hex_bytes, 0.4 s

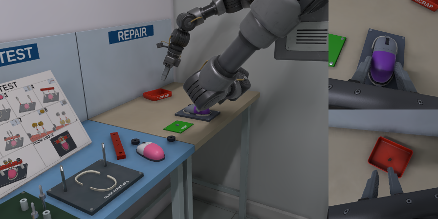R -20 362 1510, -41 91 10, 24 0 97, 20. L 139 434 1243, -57 72 39, 56 0 83, 49. Base. Camera 474, -2 33 94, 100 5 0

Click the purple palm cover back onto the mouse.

800800800800800800D057CD7FA840800800800AAB800800800
